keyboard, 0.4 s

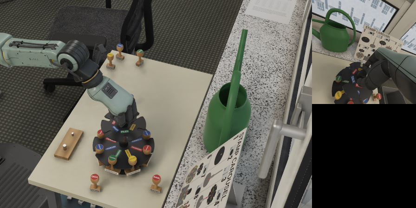R -55 1097 1060, 11 98 17, 83 0 -56, 20, tips 19 29 149, 20 83 151, 8 52 89, -13 49 80. Camera 2032, 3 70 71, 100 -4 0

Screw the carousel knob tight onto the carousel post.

> d1 s1 q24 x1
